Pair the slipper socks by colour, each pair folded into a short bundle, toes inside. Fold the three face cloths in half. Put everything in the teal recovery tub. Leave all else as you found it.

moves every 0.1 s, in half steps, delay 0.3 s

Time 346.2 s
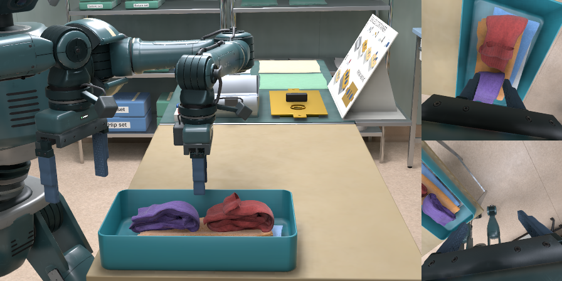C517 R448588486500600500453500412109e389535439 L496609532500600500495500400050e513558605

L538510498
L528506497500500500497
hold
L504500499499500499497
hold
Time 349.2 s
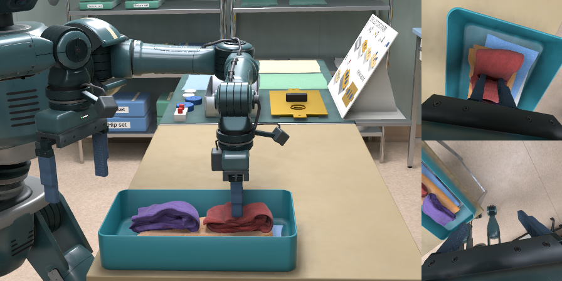C517 R448588486500600500453500412109e389535439 L511621531500600500495500400026e513564606

L500514500
L500514500
L500496500
hold
hold
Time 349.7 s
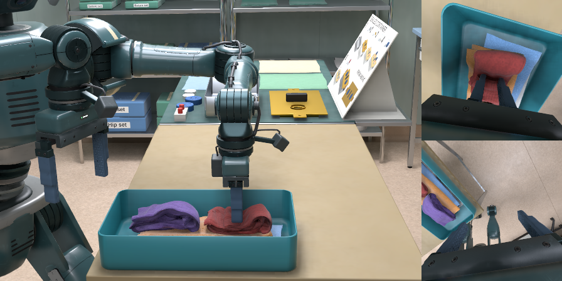C517 R448588486500600500453500412109e389535439 L511624531500600500495500400026e513565606

hold
hold
hold
L501502501500500500508
hold
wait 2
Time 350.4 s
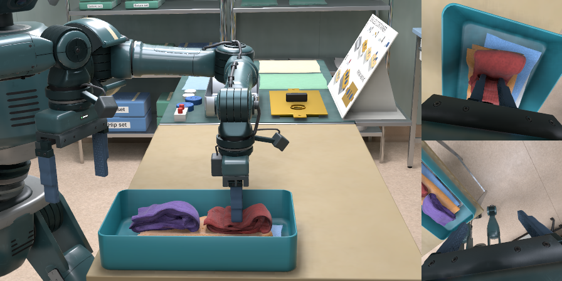C517 R448588486500600500452500412109e389535439 L511624531500600500495500400026e513565606

L500502500500500500507
hold
hold
hold
L500504500500500500507
